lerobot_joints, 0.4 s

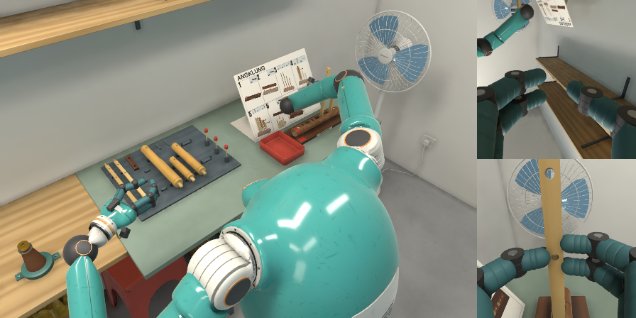R joints 86 71 -116 74 -149 99 41, 473 -700 206, -2 -100 1, -100 2 0, 8, tips 0 -14 129, 12 11 130, -12 11 130. L joints 4 55 16 125 128 -51 -142, 376 208 296, 38 -93 -2, 93 38 -1, 19, tips 0 19 145, 12 -18 146, -12 -17 146. Torso joints 482. Base. Camera -291 440 961, 58 -48 -66, -65 -76 -2
{"right_j1.pos": 86.1, "right_j2.pos": 71.2, "right_j3.pos": -115.6, "right_j4.pos": 73.8, "right_j5.pos": -149.2, "right_j6.pos": 98.7, "right_j7.pos": 41.0, "right_grip.pos": 7, "right_thumb_x.pos": 0.0, "right_thumb_y.pos": -14.1, "right_thumb_z.pos": 128.7, "right_index_x.pos": 11.5, "right_index_y.pos": 11.3, "right_index_z.pos": 130.4, "right_middle_x.pos": -11.5, "right_middle_y.pos": 11.3, "right_middle_z.pos": 130.2, "left_j1.pos": 4.4, "left_j2.pos": 54.7, "left_j3.pos": 15.7, "left_j4.pos": 125.2, "left_j5.pos": 127.9, "left_j6.pos": -50.7, "left_j7.pos": -142.4, "left_grip.pos": 15, "left_thumb_x.pos": 0.0, "left_thumb_y.pos": 18.6, "left_thumb_z.pos": 145.0, "left_index_x.pos": 11.5, "left_index_y.pos": -18.0, "left_index_z.pos": 146.1, "left_middle_x.pos": -11.5, "left_middle_y.pos": -17.4, "left_middle_z.pos": 146.1, "t1.pos": 482.1, "forward.pos": 0.0, "left.pos": 0.0, "turn_left.pos": 0.0}

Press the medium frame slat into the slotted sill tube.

{"right_j1.pos": 84.1, "right_j2.pos": 70.2, "right_j3.pos": -115.5, "right_j4.pos": 73.3, "right_j5.pos": -149.1, "right_j6.pos": 98.7, "right_j7.pos": 42.9, "right_grip.pos": 0, "right_thumb_x.pos": 0.0, "right_thumb_y.pos": 2.1, "right_thumb_z.pos": 117.5, "right_index_x.pos": 11.5, "right_index_y.pos": -2.5, "right_index_z.pos": 121.5, "right_middle_x.pos": -11.5, "right_middle_y.pos": -2.5, "right_middle_z.pos": 121.4, "left_j1.pos": 4.3, "left_j2.pos": 54.7, "left_j3.pos": 15.7, "left_j4.pos": 125.2, "left_j5.pos": 128.0, "left_j6.pos": -50.7, "left_j7.pos": -142.4, "left_grip.pos": 15, "left_thumb_x.pos": 0.0, "left_thumb_y.pos": 18.6, "left_thumb_z.pos": 144.9, "left_index_x.pos": 11.5, "left_index_y.pos": -18.1, "left_index_z.pos": 146.1, "left_middle_x.pos": -11.5, "left_middle_y.pos": -17.0, "left_middle_z.pos": 146.0, "t1.pos": 482.1, "forward.pos": 0.0, "left.pos": 0.1, "turn_left.pos": 0.0}
